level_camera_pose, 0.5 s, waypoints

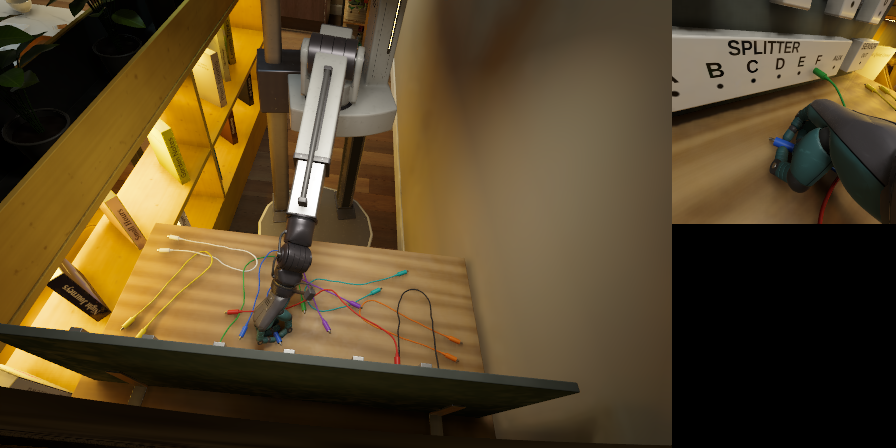R -68 903 265, 26 88 -39, -84 0 -55, 0, tips 19 35 104, 19 59 104, 6 36 86, -8 31 78, -18 32 70. Base. Camera 899, 8 81 58, 100 -9 0
R483726316526588461416500445000t500500500i500500500m500500500r500500500l500500500 B500500500

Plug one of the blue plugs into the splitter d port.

R483724316t501516491i503484489m500496492r500498493l502498492
